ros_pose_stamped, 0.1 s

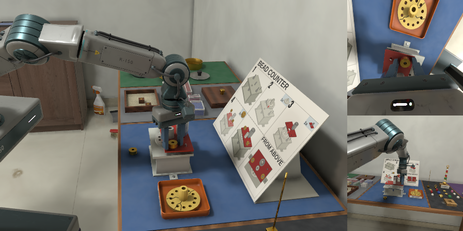R 716 -59 107, 0 0 -100, -82 -58 0, 37. Camera 799 -837 636, -9 87 -49, 99 12 2
pose: {position: {x: 0.7161, y: -0.0594, z: 0.1074}, orientation: {x: 0.887, y: -0.461, z: -0.002, w: 0.002}}
gripper: {position: 0.0373}

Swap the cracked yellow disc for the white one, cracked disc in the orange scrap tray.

pose: {position: {x: 0.7162, y: -0.0594, z: 0.1060}, orientation: {x: 0.976, y: -0.219, z: -0.001, w: 0.002}}
